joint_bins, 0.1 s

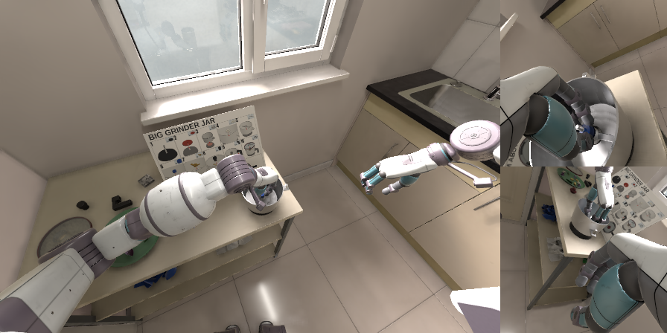R joints 74 94 -82 114 121 -52 -72, 443 -459 978, 1 0 -100, 28 96 0, 33, tips 22 31 153, 34 84 154, 9 85 154. L joints 47 28 -61 122 28 -77 20, 506 -77 896, 7 7 -100, -64 77 1, 10, tips 21 -43 153, 34 -73 154, 9 -73 154. Torso joints 541. Base. Camera 140 -6 1513, 63 -5 -78, -7 -100 0

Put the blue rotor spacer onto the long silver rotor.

128 128 128 128 128 128 128 70 128 128 128 128 128 128 128 128 128 128 128 128 128 128 128 128 20 128 130 128 128 127 128 128 127 128 128 128 128 128
